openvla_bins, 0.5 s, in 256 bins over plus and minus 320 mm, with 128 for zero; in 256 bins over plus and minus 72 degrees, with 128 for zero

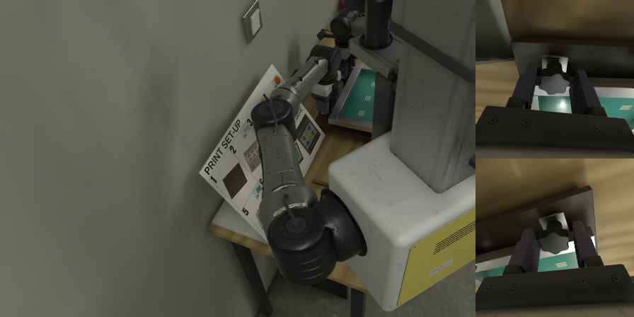R 368 -310 1438, 20 63 75, 57 -70 43, 46. L 286 -177 1349, 20 63 75, 58 -70 43, 46. Base. Camera 1041, -20 -63 -75

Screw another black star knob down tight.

128 128 128 107 61 48 126 128 128 128 107 62 48 126 128 128 128
